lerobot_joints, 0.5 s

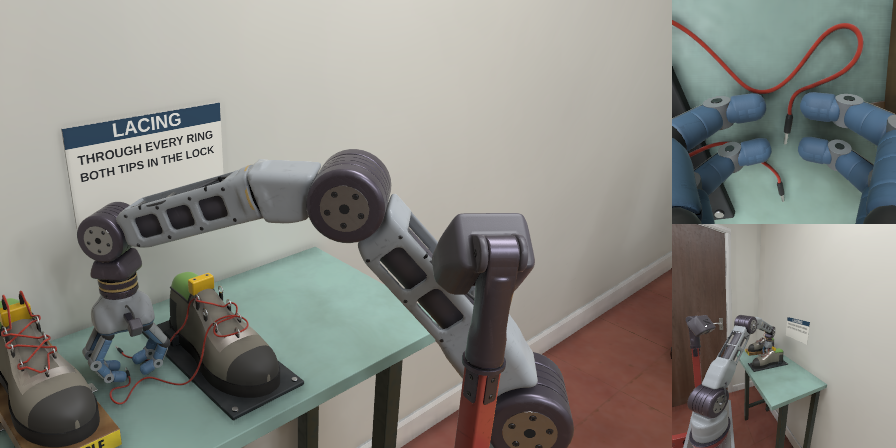R joints -47 36 74 3 72 -44, 743 476 9, -7 1 -100, 0 100 1, 22, tips 19 -19 131, 18 19 131, -18 18 131, -18 -18 130. Torso joints 174. Base. Camera -189 696 697, 76 -51 -41, -55 -84 2
{"j1.pos": -46.9, "j2.pos": 36.0, "j3.pos": 74.4, "j4.pos": 3.5, "j5.pos": 71.9, "j6.pos": -44.0, "grip.pos": 18, "thumb_x.pos": 18.6, "thumb_y.pos": -19.2, "thumb_z.pos": 130.8, "index_x.pos": 18.4, "index_y.pos": 19.0, "index_z.pos": 131.0, "middle_x.pos": -18.4, "middle_y.pos": 18.1, "middle_z.pos": 130.9, "ring_x.pos": -18.4, "ring_y.pos": -17.9, "ring_z.pos": 130.4, "t1.pos": 173.6, "forward.pos": 0.0, "left.pos": 0.0, "turn_left.pos": 0.0}

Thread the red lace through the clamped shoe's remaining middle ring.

{"j1.pos": -48.9, "j2.pos": 33.5, "j3.pos": 77.9, "j4.pos": -0.1, "j5.pos": 68.7, "j6.pos": -40.8, "grip.pos": 16, "thumb_x.pos": 18.6, "thumb_y.pos": -18.7, "thumb_z.pos": 130.9, "index_x.pos": 18.4, "index_y.pos": 18.0, "index_z.pos": 131.0, "middle_x.pos": -18.4, "middle_y.pos": 17.6, "middle_z.pos": 131.0, "ring_x.pos": -18.4, "ring_y.pos": -17.6, "ring_z.pos": 131.0, "t1.pos": 173.6, "forward.pos": 0.1, "left.pos": 0.0, "turn_left.pos": 0.0}
